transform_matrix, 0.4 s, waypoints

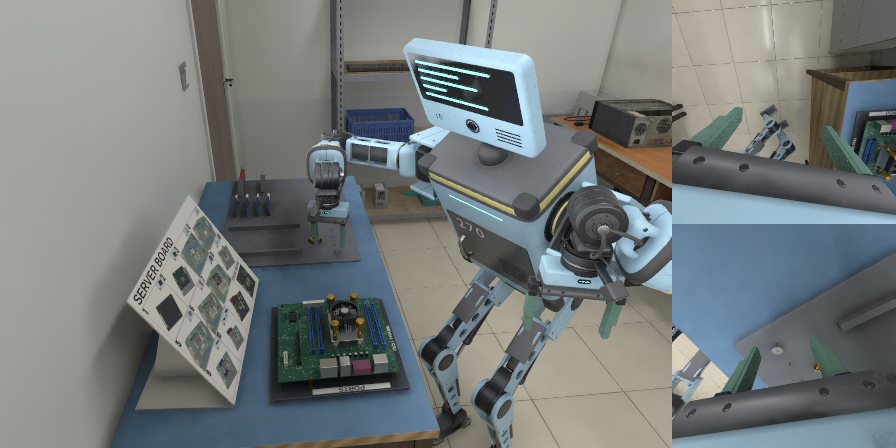R 407 -312 57, -2 1 -100, 70 -71 -2, 68. L 383 378 224, -1 1 -100, 71 -71 -1, 110. Base. Camera 1036 668 751, -49 -73 -48, -83 56 -1
right matrix: 0.710 0.704 -0.017 0.407 0.705 -0.710 0.009 -0.312 -0.006 -0.018 -1.000 0.057; gripper: 0.068
left matrix: 0.708 0.706 -0.013 0.383 0.706 -0.708 0.006 0.378 -0.005 -0.013 -1.000 0.224; gripper: 0.110
base: 0.000 0.000 0.000

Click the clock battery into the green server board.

right matrix: 0.719 0.695 -0.007 0.405 0.695 -0.719 0.008 -0.311 0.000 -0.011 -1.000 0.059
left matrix: 0.708 0.707 -0.010 0.380 0.707 -0.708 0.004 0.379 -0.004 -0.010 -1.000 0.225
base: -0.020 0.011 -0.059
